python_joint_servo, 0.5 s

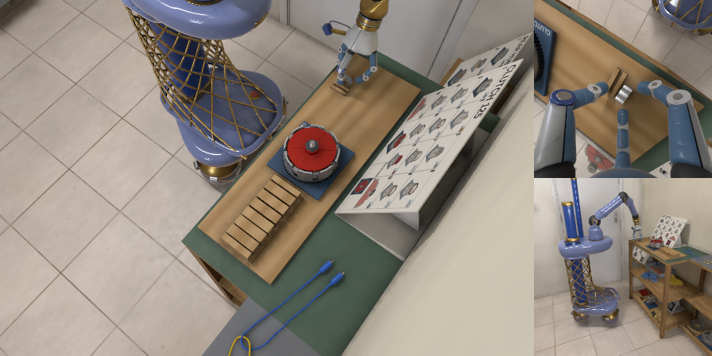R joints 14 50 38 97 -57 63 -36, 536 24 862, 0 -36 -93, 1 93 -36, 48, tips 0 -32 146, 28 16 147, -28 16 147. Torso joints 538. Base. Camera 870 -659 1838, -29 29 -91, 78 63 -5
arm.servo_j([0.237, 0.864, 0.666, 1.702, -0.994, 1.106, -0.634])
arm.gripper.move(0.048)
arm.move_thumb(0.000, -0.032, 0.146)
arm.move_index(0.028, 0.016, 0.147)
arm.move_middle(-0.028, 0.016, 0.147)
torso.move(0.538)
base.move(0.000, 0.000, 0.000)

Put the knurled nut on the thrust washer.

arm.servo_j([0.524, 0.870, 0.826, 1.758, -0.815, 0.895, -0.885])
arm.gripper.move(0.049)
arm.move_middle(-0.028, 0.017, 0.147)
